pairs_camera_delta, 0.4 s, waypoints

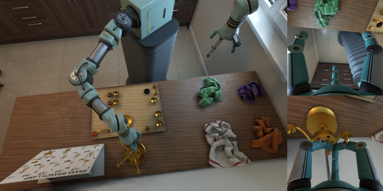R -45 273 783, 32 64 70, 90 1 -43, 4, tips 0 -13 131, 8 4 132, -7 4 132. L 414 -269 774, 2 39 92, -75 61 -24, 142, tips 0 82 147, 71 -41 147, -71 -41 147. Base. Camera 1010, -2 -39 -92

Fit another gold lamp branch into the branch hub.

R: position x=+2 y=+3 z=+8 rotation rx=-1.2 ry=+0.1 rz=+5.5 grip=-4 thumb thumb_x=+0 thumb_y=+5 thumb_z=-3 index index_x=+0 index_y=-4 index_z=-2 middle middle_x=+0 middle_y=-4 middle_z=-1 | L: position x=+0 y=+0 z=+0 rotation rx=-0.1 ry=+0.0 rz=+0.0
